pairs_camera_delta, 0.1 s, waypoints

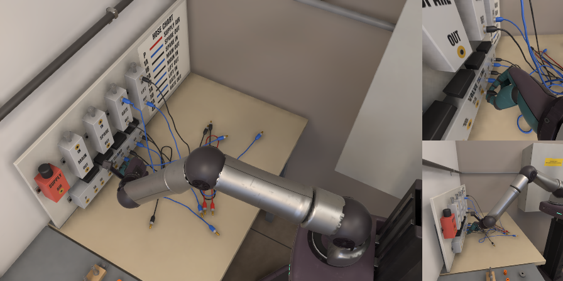R -298 96 1440, -58 14 81, 54 -68 50, 1, tips 16 35 124, 16 58 125, 6 45 63, -10 43 56, -22 42 51. Base. Camera 1280, 0 -59 -80

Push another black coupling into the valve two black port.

position x=-5 y=-1 z=+2 rotation rx=+0.0 ry=-0.1 rz=+0.1 grip=-1 thumb thumb_x=+3 thumb_y=+17 thumb_z=-6 index index_x=+3 index_y=-18 index_z=-7 middle middle_x=+0 middle_y=+0 middle_z=+0 ring ring_x=+0 ring_y=+0 ring_z=+0 little little_x=+0 little_y=+0 little_z=+0 | base forward=+1 left=+0 turn_left=+0.0
